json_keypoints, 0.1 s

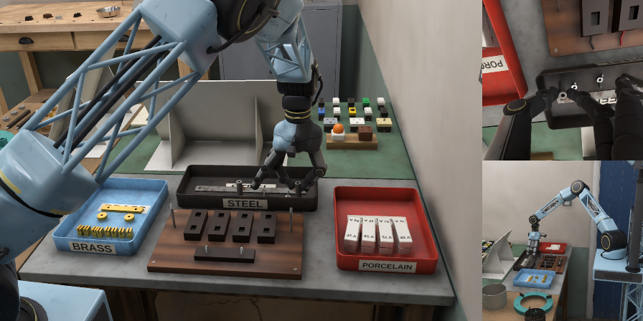R 709 -354 46, 0 0 -100, 12 99 0, 12, tips 0 -19 176, 30 103 173, 0 16 178, -30 96 176. Camera -278 -450 686, 84 20 -50, 20 -98 -6
{"arm": {"points": [709.0, -354.0, 166.1, 707.3, -369.8, 46.1, 711.1, -338.2, 46.1], "thumb": [0.0, -18.8, 175.6], "index": [30.3, 103.1, 173.2], "middle": [0.0, 16.3, 177.8], "ring": [-30.3, 96.0, 176.1]}}

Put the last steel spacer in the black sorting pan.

{"arm": {"points": [709.0, -354.0, 170.0, 707.2, -371.1, 50.0, 711.2, -337.0, 50.0], "thumb": [0.0, -21.8, 175.6], "index": [30.3, 105.1, 172.8], "middle": [0.0, 19.3, 177.8], "ring": [-30.3, 99.5, 174.1]}}
